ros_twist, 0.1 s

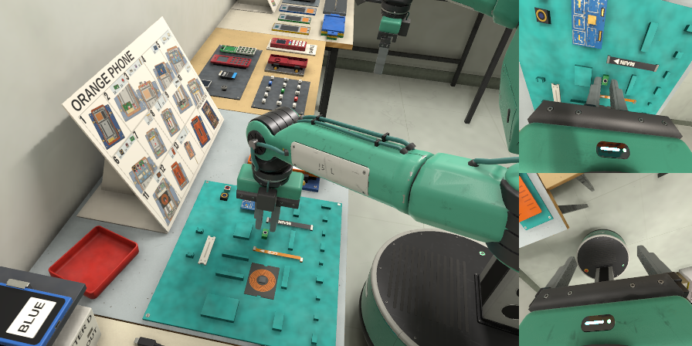R 439 -104 959, 0 0 -100, 0 -100 0, 110. L 562 467 837, 1 -1 -100, -99 -16 0, 17. Base. Camera 423 982 1406, 23 -73 -64, -94 -34 6

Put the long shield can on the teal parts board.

right_twist: {linear: {x: 0.000, y: 0.000, z: 0.000}, angular: {x: 0.00, y: 0.00, z: 0.00}}
right_gripper: {position: 0.110}
left_twist: {linear: {x: 0.054, y: -0.162, z: 0.060}, angular: {x: 0.00, y: 0.00, z: 0.00}}
left_gripper: {position: 0.017}
cmd_vel: {linear: {x: 0.000, y: 0.000}, angular: {z: 0.00}}
